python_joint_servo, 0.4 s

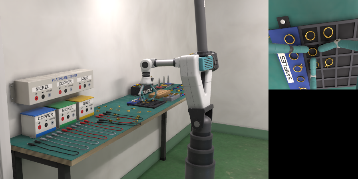R joints 84 62 -82 81 -95 86 51, 588 -379 -9, 0 0 -100, -85 53 0, 25, tips 0 -18 166, 17 10 168, -17 10 168. Torso joints 263. Base. Camera -594 1526 542, 55 -81 -19, -83 -56 0
arm.servo_j([1.473, 1.076, -1.428, 1.419, -1.666, 1.509, 0.896])
arm.gripper.move(0.025)
arm.move_thumb(0.000, -0.018, 0.166)
arm.move_index(0.017, 0.010, 0.168)
arm.move_middle(-0.017, 0.010, 0.168)
torso.move(0.263)
base.move(0.000, 0.000, 0.000)

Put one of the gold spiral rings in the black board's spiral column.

arm.servo_j([1.532, 1.034, -1.467, 1.634, -1.672, 1.562, 0.988])
arm.gripper.move(0.030)
arm.move_thumb(0.000, -0.020, 0.168)
arm.move_index(0.018, 0.011, 0.168)
arm.move_middle(-0.019, 0.011, 0.168)
